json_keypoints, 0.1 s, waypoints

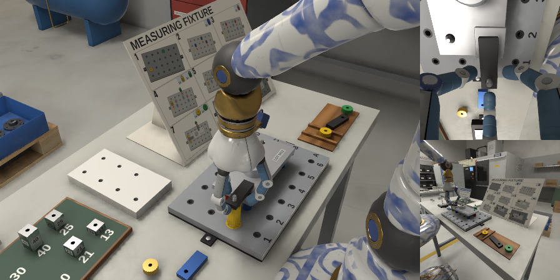R 331 -4 88, -1 0 -100, -87 50 1, 39, tips 0 -27 146, 24 13 147, -24 13 146. Base. Camera 85 442 593, 45 -67 -60, -83 -55 -1
{"arm": {"points": [332.4, -4.4, 207.7, 356.6, -18.6, 87.4, 305.7, 10.5, 88.0], "thumb": [0.0, -27.3, 146.3], "index": [23.8, 13.4, 146.5], "middle": [-23.9, 13.1, 146.1]}, "base": [0.0, 0.0, 0.000]}

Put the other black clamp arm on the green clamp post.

{"arm": {"points": [329.1, -44.1, 241.6, 352.4, -58.1, 121.2, 302.2, -29.5, 122.0], "thumb": [0.0, -27.2, 146.3], "index": [24.1, 12.8, 146.5], "middle": [-24.1, 13.1, 146.0]}, "base": [0.7, 0.5, -0.001]}
